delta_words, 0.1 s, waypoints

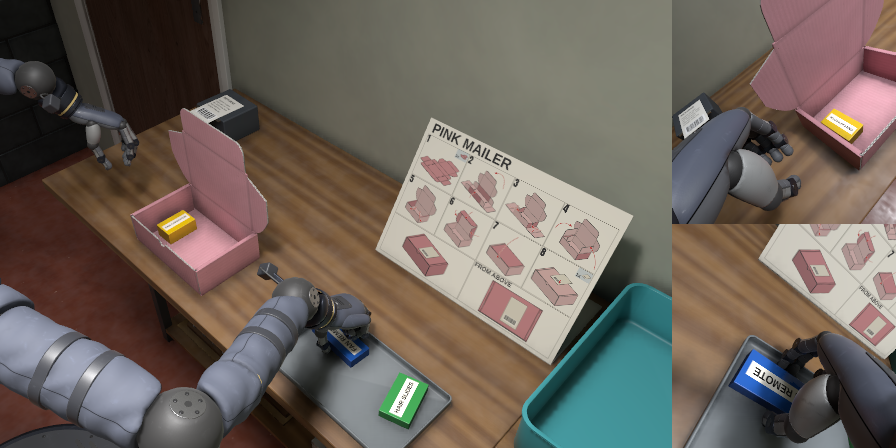R 5 950 739, 0 100 1, 75 -1 66, 51, tips 15 14 124, 23 80 125, 6 79 125, -10 40 66, -22 39 60. L -467 827 1110, 11 97 -24, -92 0 -40, 24, tips 15 -27 124, 21 -66 125, 4 -66 125, -12 -67 121, -28 -69 109. Base. Camera 1750, 0 67 74, 100 0 0

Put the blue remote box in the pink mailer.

R right 1 down 2 tipaway 0 close 4t500505500i500496500m500497501r500501499l501500499 L right 1 tipaway 0 open 1t500500500i500500500m500500500r500500500l500500500 B500500500
